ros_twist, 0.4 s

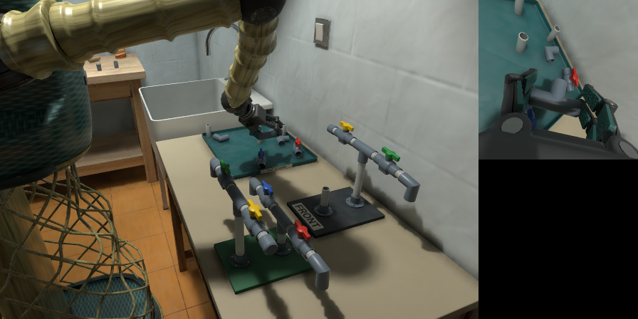R 785 40 128, 68 25 -69, 63 -68 37, 80. Base. Camera 278 -1031 653, 30 82 -48, 94 -35 -2

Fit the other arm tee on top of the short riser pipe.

twist: {linear: {x: -0.004, y: -0.166, z: 0.049}, angular: {x: -0.76, y: -0.11, z: 0.76}}
gripper: {position: 0.070}
cmd_vel: {linear: {x: 0.000, y: 0.000}, angular: {z: 0.000}}
